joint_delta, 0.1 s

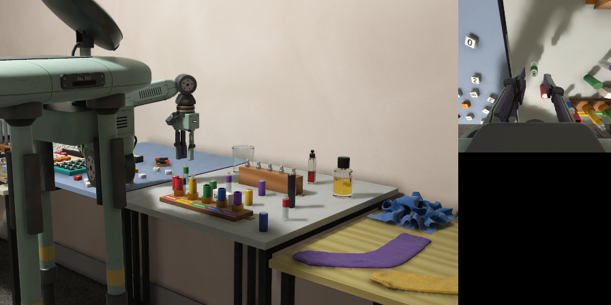R joints -68 106 75 101 71 101 149, 686 122 107, 0 0 -100, -9 -100 0, 34. Torso joints 618. Base. Camera -848 -1199 512, 79 58 -19, 60 -80 0

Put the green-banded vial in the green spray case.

R498498502506505495498500 B500500500
